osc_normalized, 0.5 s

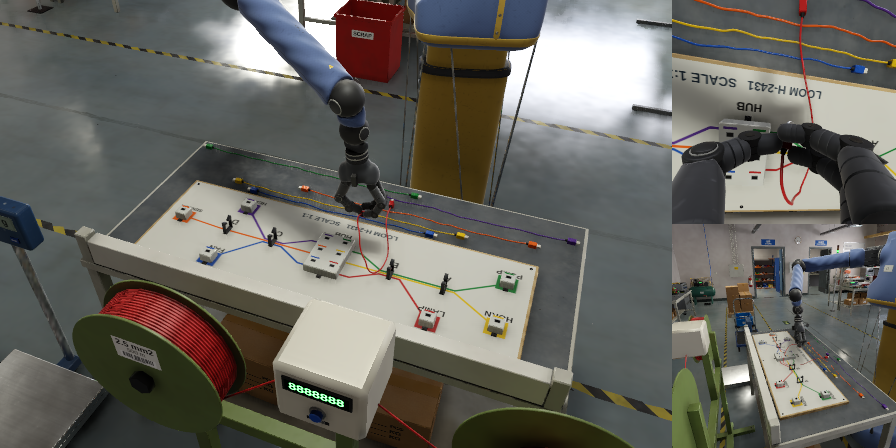R 683 -299 135, 2 11 -99, 17 98 11, 0, tips 0 -13 159, 15 2 156, -15 15 161. Base. Camera 1975 -198 1184, -76 -10 -64, -13 99 0

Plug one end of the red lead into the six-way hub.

[0.470, -0.343, 0.041, -0.210, -0.761, -0.028, 1.00, 0.000, 0.045, -0.038, 0.000, -0.040, -0.023, 0.000, -0.044, -0.030, 0.000, 0.000, 0.000]
